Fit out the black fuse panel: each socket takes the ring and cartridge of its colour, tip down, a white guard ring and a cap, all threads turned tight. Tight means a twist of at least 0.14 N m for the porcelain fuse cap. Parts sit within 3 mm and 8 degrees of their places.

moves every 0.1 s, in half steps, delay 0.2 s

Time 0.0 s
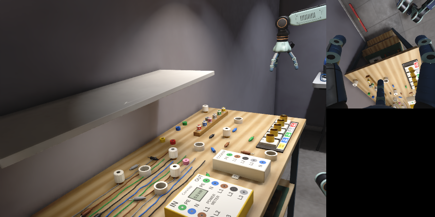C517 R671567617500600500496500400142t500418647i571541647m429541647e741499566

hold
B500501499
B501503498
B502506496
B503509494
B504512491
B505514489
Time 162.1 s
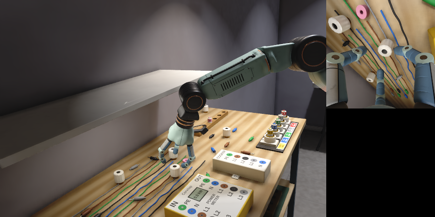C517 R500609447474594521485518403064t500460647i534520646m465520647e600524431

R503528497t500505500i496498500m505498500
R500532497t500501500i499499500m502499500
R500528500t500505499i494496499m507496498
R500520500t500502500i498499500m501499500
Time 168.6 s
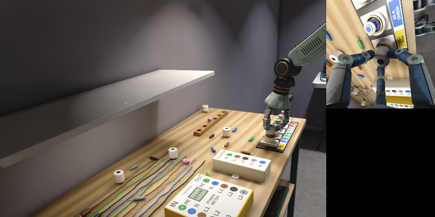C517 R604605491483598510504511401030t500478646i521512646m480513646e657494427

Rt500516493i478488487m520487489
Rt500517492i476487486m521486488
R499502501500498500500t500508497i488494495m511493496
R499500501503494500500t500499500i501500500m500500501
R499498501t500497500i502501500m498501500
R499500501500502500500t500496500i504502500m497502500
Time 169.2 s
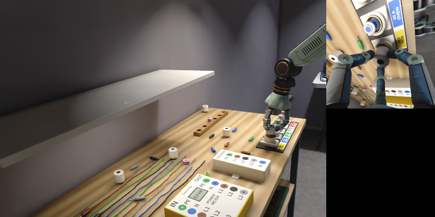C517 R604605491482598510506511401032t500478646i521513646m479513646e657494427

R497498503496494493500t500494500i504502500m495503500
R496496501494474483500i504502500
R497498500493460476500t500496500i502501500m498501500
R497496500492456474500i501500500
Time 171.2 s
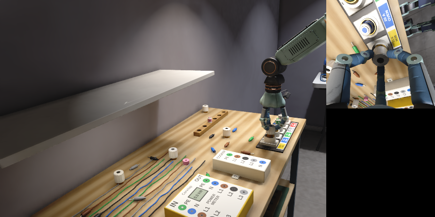C517 R604605491499600500476500403030t500477646i520511646m480512646e652496434

R500498500500610500500t500517492i477488487m522485487
R501498501499608501500
R501498501499610501500i477489487
R501498501499612501500
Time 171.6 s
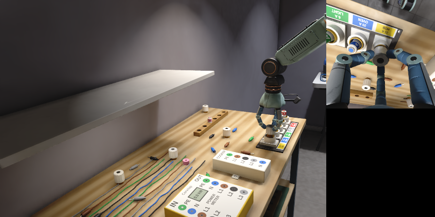C517 R604605491499600500412500452029t500477645i520510646m480512646e652496434

R501498501500610500500
R501498501500608500500
R501498501499608501500
R501498501499610501500
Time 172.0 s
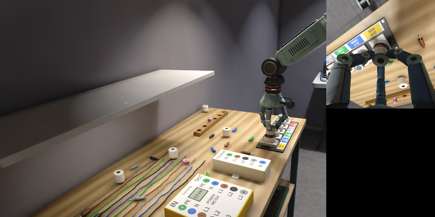C517 R604605491500600500406500533029t500477645i520511646m480512646e652496434

R501498501500610500500
R501498501500610500500
R501498501499608501500
R501498501499610501500
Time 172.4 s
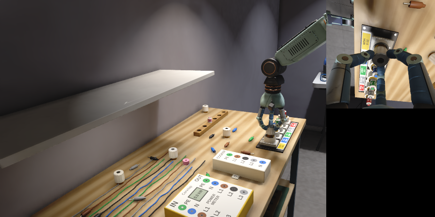C517 R604605491500600500460500592029t500477645i520510646m480512646e651496434

R503498500500612500500i476490487m521484487
R503498500500612500500
R503498500499610501500
R503498500499610501500
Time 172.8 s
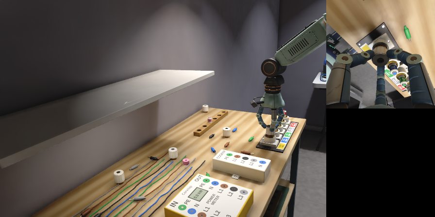C517 R604605491500600500541500591029t500477645i520511646m480512646e651496434

R503498500500612500500
R501498499500610500500
R501498499500608500500
R501498499500610500500
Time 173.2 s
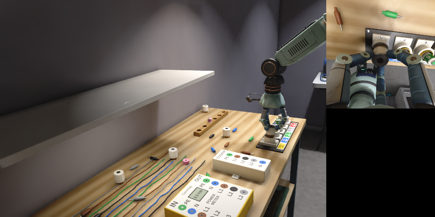C517 R604605491500600500595500531029t500477646i519511646m480511646e651496434

R501498499500608500500
R500498500500590500500
R500498500500566500500
R500498500501536501500
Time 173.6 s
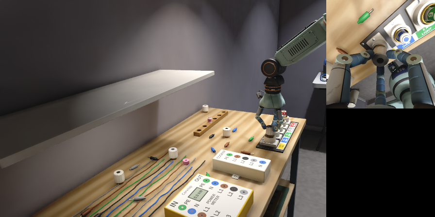C517 R604605491500600500590500457029t500477646i519511646m480511646e651496434

R500498500501512501500
R500498500500502500500
hold
Rt500513494i482492491m517488491
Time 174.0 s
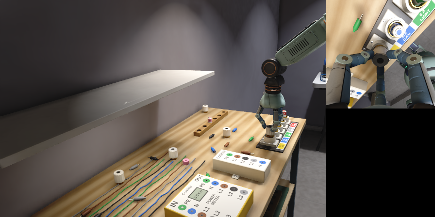C517 R604605491500600500582500443029t500477646i519511646m480511646e651496434

R500498500500496500500t500504499i494497498m506496498
R500498500500494500500t500499500i501500500m499500500
R500498500500492500500t500497500i503501500m498501500
R500498500500484500500t500497500i503502500m498502500
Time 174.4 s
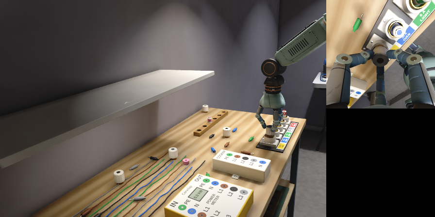C517 R604605491500600500583500445032t500476646i520511646m478512646e651496434

R500500500500446500500
R500500500500408500500
R500500500500390500500i502501500m499501500
R500500500501384499500t500499500i502501500
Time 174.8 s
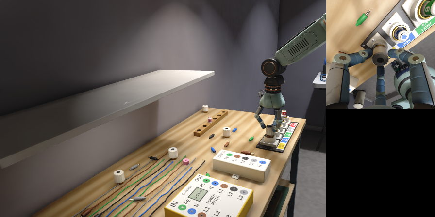C517 R604605491500600500598500480038t500473646i523513646m476513646e651496434

R500500500501384499500t500498500i502501500m498501500
R499500499500382500500
R500500500500384500500i501501500
R500500500501386499500
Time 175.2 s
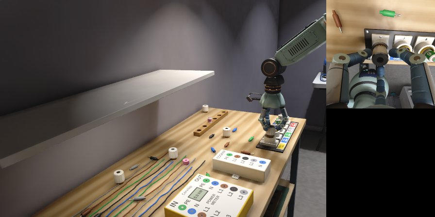C517 R604605491500600500578500563041t500471646i525514646m475514646e651496434

R500500500501384499500
R500500500500384500500
R500500500499386499500
R500500500500386497500
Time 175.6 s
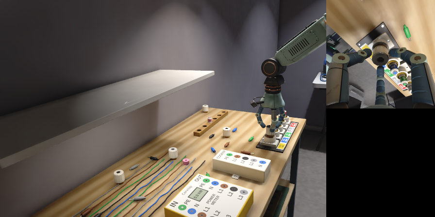C517 R604605491500600501513499599042t500471646i525515646m474515646e652496434

R500500500501384499500
R500500500500382500500
R500500500500386500500
R500500500501386499500
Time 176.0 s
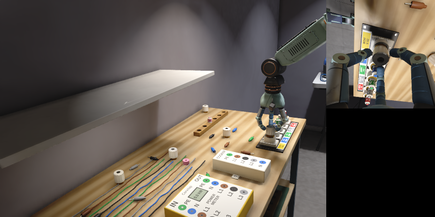C517 R604605491500600501424499565043t500471646i525515646m474515646e651496434

R500500500501384499500
R500500500501384499500
R500500500499384499500
R500500500499384499500
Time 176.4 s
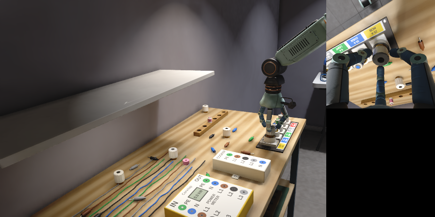C517 R604605491499600501401500485043t500471646i525515646m474515646e652496434

R500500500501384499500
R500500500501384499500
R500500500501384499500
R500500500500384500500
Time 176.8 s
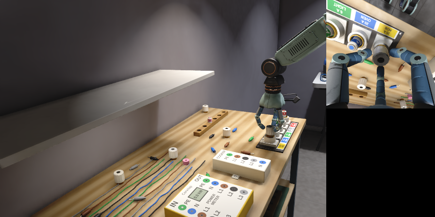C517 R604605491500600500448500415043t500471646i525515646m474515646e651496434

R500500500500384500500
R500500500500392500500
R500500500500434500500
R500500500500476500500
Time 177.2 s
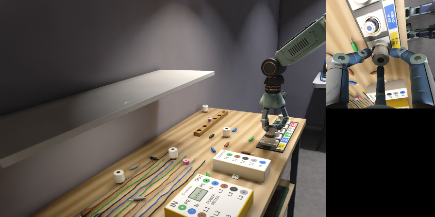C517 R604605491500600500530500405043t500471646i525515646m474515646e651496434

hold
hold
R500500500500504500500t500504500i496498500m504498500
R500500500500508500500
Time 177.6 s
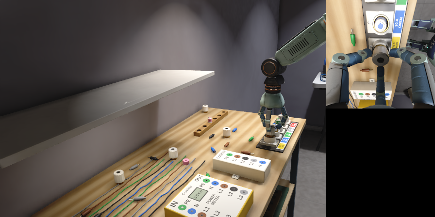C517 R604605491500600500540500408043t500471646i525515646m474515646e651496434

R500500500500508500500i496498500m504498500
R500500500500514500500t500504500i496497500m504498500
R500500500500550500500i496497500m504498500
R500500500500590500500t500499500i499499499m501499499
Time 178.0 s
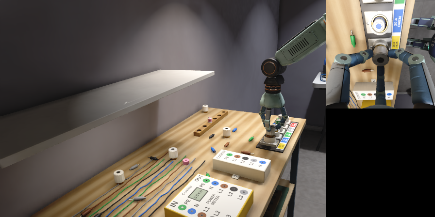C517 R604605491500600500533500406034t500475646i522513647m478513647e651496434

R500502500500606500500t500507497i490495495m509493495
R500502500500610500500t500514494i481490490m518488490
R499500501500612500500t500519491i476488486m523485486
R500498503499610501500i477488487m522486487
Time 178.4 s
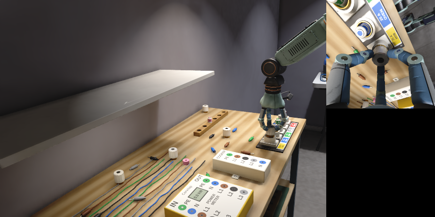C517 R604605491500600500461500408031t500476646i520511646m480512646e651496434

R501498501499608501500t500517492
R500498500500612500500
R500498500499612499500i477488487
R500498500499610501500
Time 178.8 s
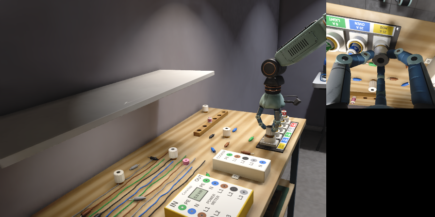C517 R604606491500600500405500467029t500477645i520511646m481512646e651496434

R501498501499610501500
R501498501500608500500
R500498500500610500500
R500498500499612501500
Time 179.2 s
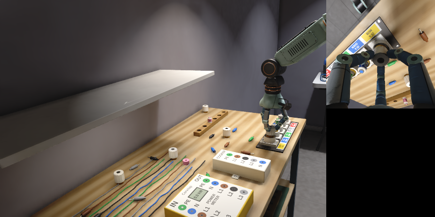C517 R604606491500600500412500547029t500477645i520511646m481512645e651496434

R500498500499610501500i476489487m520485488
R500498500499610501500
R500498500500610500500
R501498501500608500500
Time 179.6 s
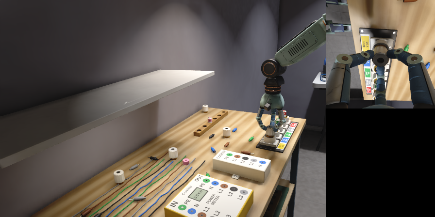C517 R604606491499600500476500597029t500477645i519511646m480511646e651496434

R500498500499610501500
R500498500499610501500
R500498500499610501500
R500498500500610500500i478488488m522487488
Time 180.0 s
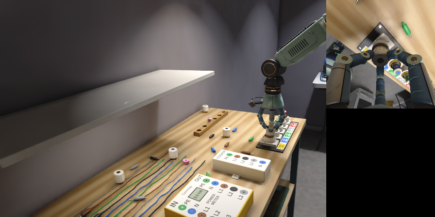C517 R604606491499600500555501583029t500477646i519511646m480511646e651496434

R500498500500612500500
R500498500500610500500
R500498500499608501500
R500498500499606501500
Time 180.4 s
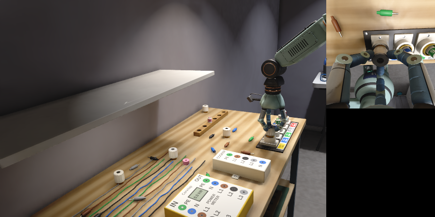C517 R604606491500600500599500515029t500477645i519511646m480511646e651496434

R500498500500594500500
R500498500500578500500
R500498500500544500500
hold
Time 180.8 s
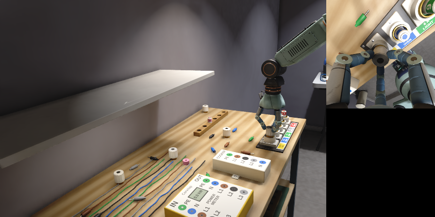C517 R604606491499600500585500448029t500477645i519512646m480511646e651496434

hold
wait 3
R500496500
hold
hold
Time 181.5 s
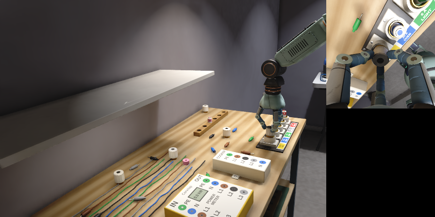C517 R604606491500600500582500443029t500477645i519512646m480511646e651496434

R500496500501498501500t500509497i489493495m512493495
R500496500501494501500t500499500i499500500m501500500
R499496499500492500500t500498500i502501500m498501500
R497498500500484500500t500497500i503502500m497502500
R500498500501448499500
R500500500501408499500t500499500
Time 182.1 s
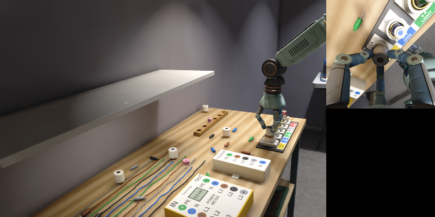C517 R604606491499600500584501446034t500475646i521513647m478512647e651496434

R500500500500388500500i502500500m499501500
R500500500500384500500t500499500m499501500
R500500500500386500500t500498500i502501500m499501500
R500500500500386500500i502501500m499501500
